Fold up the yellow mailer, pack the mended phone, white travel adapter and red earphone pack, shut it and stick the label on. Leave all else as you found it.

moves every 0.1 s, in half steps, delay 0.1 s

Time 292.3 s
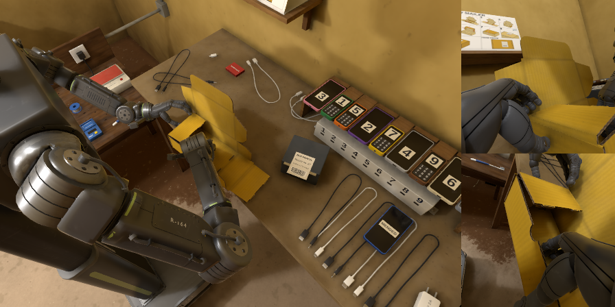C556 R459697371496598483502517599081t513493603i517589604m504585604r489591602l477588586e484642285 L443683408578554469438567459047t504490603i517430605m503430605r490430602l477428592e336636432

Rt500501500 Lt522505500
L509504489503506497500t523504500
L511502483511518493500t523502500
L512500479519528493500t524501500
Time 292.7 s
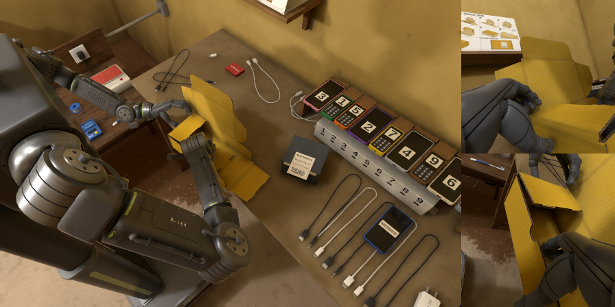C556 R459697372496598483502517599081t513494603i517589604m504585604r489591602l477588586e484642285 L443683408578554469437568462051t507494604i517430605m503430605r490430602l477428592e336636433

L512498476523534491500t524500500
L512498476526538491500t524499500
L509500476527538489500t525497499
L509500476527538489500t524495499
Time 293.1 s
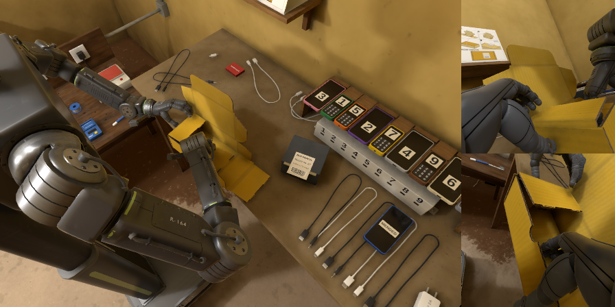C556 R459697372496598483502517599081t513493603i517589604m504584604r489591602l477588586e484642285 L443683407574556463435574484054t510497604i517430605m503430605r490430602l477428592e340633437

L508500475526538491500t523492499
L508500478521532491500t521490499
Lt520488499
L506502484t518487499
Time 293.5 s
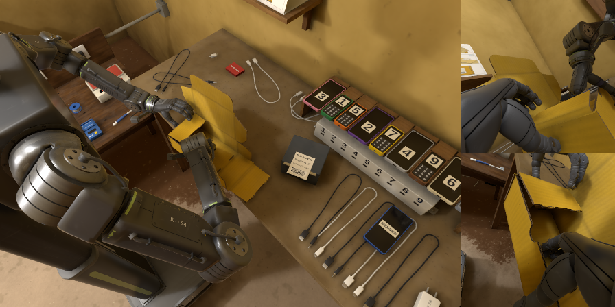C556 R459697372496598483502517599081t513493603i517589604m504584604r489591602l477588586e484642285 L444683405568560458438578509056t515499604i517430605m503430605r490430602l477428592e345629441

Lt516485499
Lt515484499
L506502487496500499500t514483499
Lt514482499
Lt513481499
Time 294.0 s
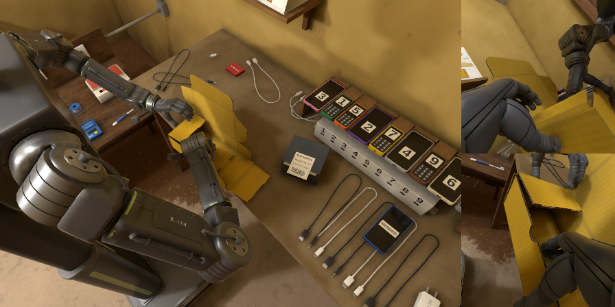C556 R459697372496598483502517599081t513493603i517589604m504584604r489591602l477588586e484642285 L443683405567560457438578512055t515497604i517430605m503430605r490430602l477428592e346628442

Lt512481498
Lt512480498
L508498484500504497500t511479498
L508498481508514496500t511479498
L510498479517522499500t510478498
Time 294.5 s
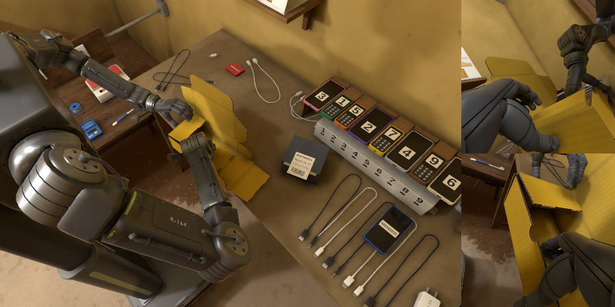C556 R459697372496598483502517599081t513493603i517589604m504584604r489591602l477588586e484642285 L443683404567561457438577514053t514496604i517430605m503430605r490430602l477428592e346628442

L514500477524524509500t511477498
Rm506520499 L516502477526520519500t510477497
L518502476528516529500t510476497
L518504479525512529500
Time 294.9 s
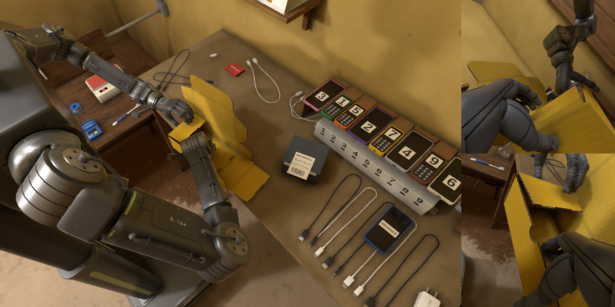C556 R459697372496598483502517599081t513493603i517589604m503584604r489591602l477588586e484641285 L443684403558571459436570531052t514495604i517430605m503430605r490430602l477428592e349625445

Lt509476497
Rm507520498 L512500486507504511500t509475497
L509500486t508474497
hold
